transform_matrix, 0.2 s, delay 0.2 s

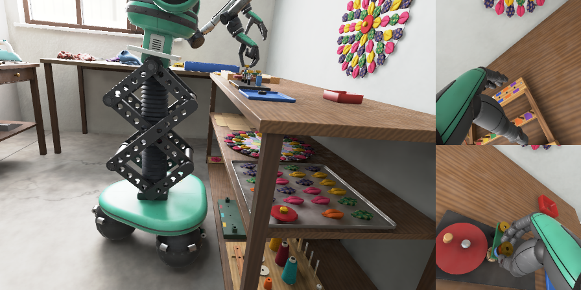R 378 71 902, 0 0 -100, 97 -24 0, 19, tips 15 29 124, 24 62 125, 6 64 125, -10 40 60, -21 40 54. L 468 392 1051, 0 0 -100, -100 0 0, 96, tips 15 12 123, 21 -106 124, 4 -106 125, -13 -107 122, -28 -104 102. Base. Camera 119 -1169 916, 12 94 -31, 99 -10 9
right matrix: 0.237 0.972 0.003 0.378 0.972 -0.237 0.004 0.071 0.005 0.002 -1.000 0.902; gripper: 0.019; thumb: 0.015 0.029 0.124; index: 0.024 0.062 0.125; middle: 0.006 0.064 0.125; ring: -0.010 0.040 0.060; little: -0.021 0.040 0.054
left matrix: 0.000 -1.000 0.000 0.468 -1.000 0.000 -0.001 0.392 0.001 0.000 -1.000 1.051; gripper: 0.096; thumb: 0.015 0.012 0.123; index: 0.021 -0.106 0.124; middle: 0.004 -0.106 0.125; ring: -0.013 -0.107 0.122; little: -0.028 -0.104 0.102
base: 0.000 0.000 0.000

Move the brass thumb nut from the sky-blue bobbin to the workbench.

right matrix: 0.151 0.989 0.002 0.378 0.989 -0.151 0.004 0.071 0.005 0.002 -1.000 0.904; gripper: 0.005; thumb: 0.017 0.040 0.121; index: 0.023 0.056 0.123; middle: 0.006 0.059 0.123; ring: -0.010 0.041 0.057; little: -0.021 0.041 0.052
left matrix: 0.000 -1.000 -0.001 0.468 -1.000 0.000 0.000 0.392 0.000 0.001 -1.000 1.051
